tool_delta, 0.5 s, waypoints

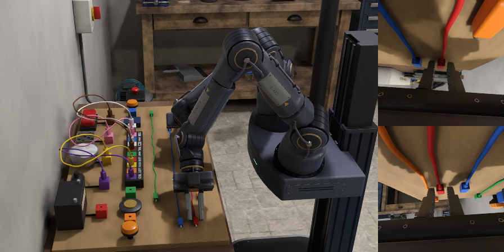R -26 876 1593, -7 64 76, -100 0 -9, 21. L 21 877 1079, 7 65 -76, 100 0 9, 21. Camera 913, 0 48 88, 100 0 0

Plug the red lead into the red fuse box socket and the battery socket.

R500500500500500500479 L500500500500499500479
